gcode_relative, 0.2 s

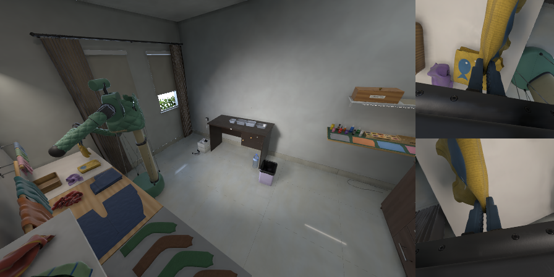R 632 -140 277, 25 27 -93, 80 48 36, 7. L 564 -22 277, 22 1 -98, -85 -50 -19, 8. Base. Camera -387 2025 1098, -31 -82 -48, -92 39 -6

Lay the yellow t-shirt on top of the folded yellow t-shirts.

T1 G91 G1 X-1.7 Y1.1 Z1.1 A0.0 B0.0 C0.0 S6.4
T2 G91 G1 X-1.9 Y1.5 Z1.1 A0.0 B0.0 C0.0 S6.3
M100 (base) -24.9 24.0 0.0
